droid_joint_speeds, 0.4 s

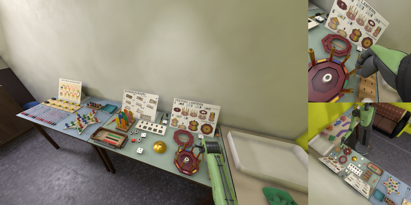R joints 14 14 93 -73 22, 559 -277 925, 0 0 -100, 93 -37 0, 2, tips 15 37 124, 24 54 125, 6 54 126, -10 43 56. Torso joints 837. Base. Camera 138 8 1609, 81 8 -58, 10 -99 0

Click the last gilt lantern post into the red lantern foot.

[0.00, 0.00, -0.09, 0.09, 0.00, 1.00, 0.000, 0.000, 0.000, 0.000, 0.000, 0.000, 0.000, 0.000, 0.000, 0.000, 0.000, 0.000, 0.000, 0.000, 0.000, 0.000]
